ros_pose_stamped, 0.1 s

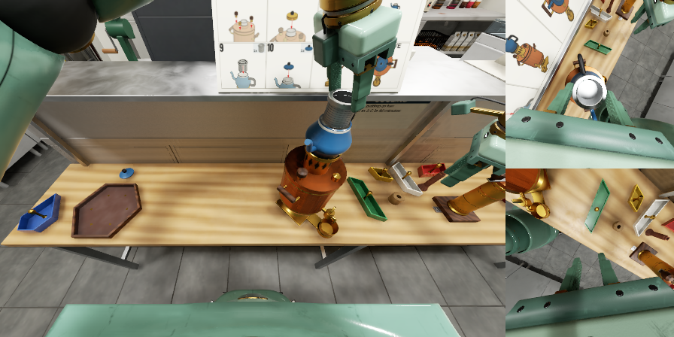R 377 -463 283, -2 -1 -100, 71 -71 -1, 32. L 442 -168 446, 9 -38 -92, -97 -26 2, 59. Base. Head 0 52. Camera 148 0 601, 62 0 -78, 0 -100 0
right_pose: {position: {x: 0.3768, y: -0.4630, z: 0.2825}, orientation: {x: 0.924, y: 0.383, z: -0.010, w: 0.001}}
right_gripper: {position: 0.0316}
left_pose: {position: {x: 0.4417, y: -0.1681, z: 0.4461}, orientation: {x: 0.779, y: -0.594, z: 0.153, w: 0.127}}
left_gripper: {position: 0.0594}
base: {forward: 0.0000, left: 0.0000, turn_left: 0.000}
head: {pan: -0.001, tilt: 0.901}

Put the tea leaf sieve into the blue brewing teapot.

right_pose: {position: {x: 0.3768, y: -0.4629, z: 0.2826}, orientation: {x: 0.924, y: 0.383, z: -0.010, w: 0.001}}
left_pose: {position: {x: 0.4412, y: -0.1684, z: 0.4335}, orientation: {x: 0.779, y: -0.595, z: 0.153, w: 0.126}}
left_gripper: {position: 0.0494}
